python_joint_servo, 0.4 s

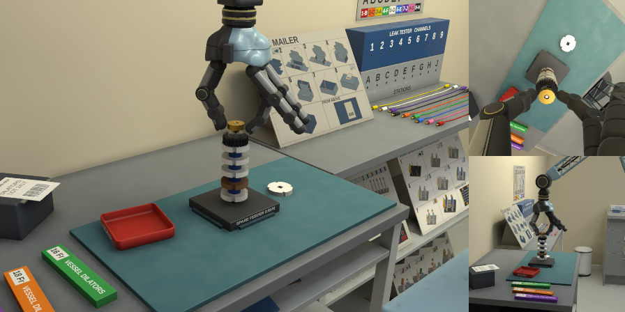R joints -12 17 -10 111 4 52 148, 637 38 198, 0 1 -100, -85 -53 0, 36, tips 0 -31 176, 30 123 159, 0 29 178, -30 125 157. Torso joints 501. Camera -60 639 505, 70 -60 -38, -65 -76 2
arm.servo_j([-0.214, 0.305, -0.179, 1.937, 0.075, 0.905, 2.574])
arm.gripper.move(0.036)
arm.move_thumb(0.000, -0.031, 0.176)
arm.move_index(0.030, 0.123, 0.159)
arm.move_middle(0.000, 0.029, 0.178)
arm.move_ring(-0.030, 0.125, 0.157)
torso.move(0.501)

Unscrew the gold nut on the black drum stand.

arm.servo_j([-0.214, 0.306, -0.179, 1.937, 0.075, 0.904, 2.572])
arm.gripper.move(0.013)
arm.move_thumb(0.000, -0.021, 0.174)
arm.move_index(0.030, 0.122, 0.159)
arm.move_middle(0.000, 0.015, 0.174)
arm.move_ring(-0.030, 0.122, 0.159)
